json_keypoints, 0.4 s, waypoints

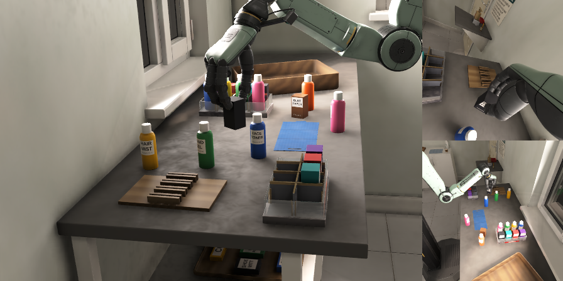R 561 164 168, -1 -1 -100, 69 73 -1, 29, tips 19 31 149, 31 79 150, 8 80 150, -13 51 68. Base. Camera 393 1310 482, 18 -92 -34, -98 -17 -6
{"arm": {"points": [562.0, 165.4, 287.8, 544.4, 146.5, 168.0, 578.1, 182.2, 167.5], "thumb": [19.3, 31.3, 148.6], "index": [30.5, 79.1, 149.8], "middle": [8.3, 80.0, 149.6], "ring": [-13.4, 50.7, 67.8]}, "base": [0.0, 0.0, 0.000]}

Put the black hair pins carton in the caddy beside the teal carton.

{"arm": {"points": [498.4, 286.5, 286.9, 483.0, 280.1, 166.8, 514.8, 292.8, 166.9], "thumb": [20.3, 41.6, 146.5], "index": [29.8, 73.2, 148.2], "middle": [7.6, 76.2, 148.6], "ring": [-13.3, 50.7, 67.7]}}
